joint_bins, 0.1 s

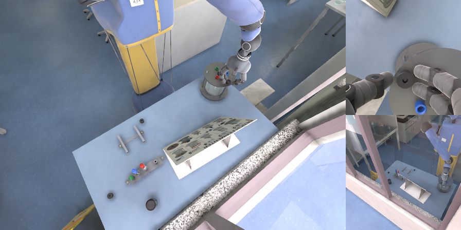R joints 122 -7 -128 98 -44 26 -9, 679 205 195, -1 0 -100, -91 -42 0, 30, tips 0 -27 176, 15 25 178, -15 26 178. Torso joints 790. Base. Camera 962 -373 922, -35 24 -90, 55 83 0

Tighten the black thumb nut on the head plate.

133 125 122 130 138 130 91 50 128 128 128 128 128 128 128 128 128 128 128 128 128
